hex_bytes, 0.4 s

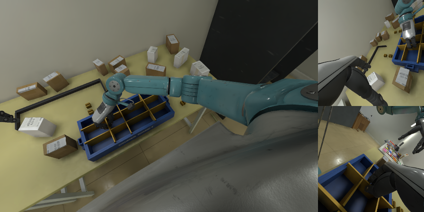R -233 547 237, -3 100 -6, -81 -6 -59, 0, tips 16 40 124, 21 55 126, 4 54 125. L -482 389 128, 0 100 0, 2 0 -100, 96, tips 15 12 123, 21 -106 124, 4 -106 125. Base. Head -31 58. Camera 604, 0 85 53, 100 0 0

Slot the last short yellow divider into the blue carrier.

7FC80583F800800800FFF800800800800800800800800800800800800800800800000800800800800800800800800800800800800800800
